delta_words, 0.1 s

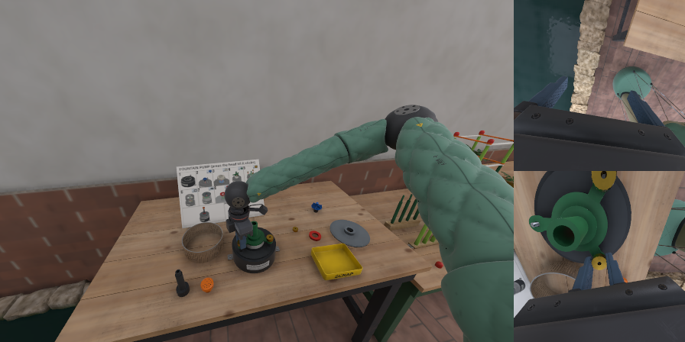R -56 528 482, 0 100 1, 46 0 -89, 24. L -631 299 105, 0 100 0, 98 0 21, 110. Base. Camera 641, 0 44 90, 100 0 0

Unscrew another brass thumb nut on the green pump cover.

R right 0 ccw 25 close 24 L right 0 tipaway 0 B500500500
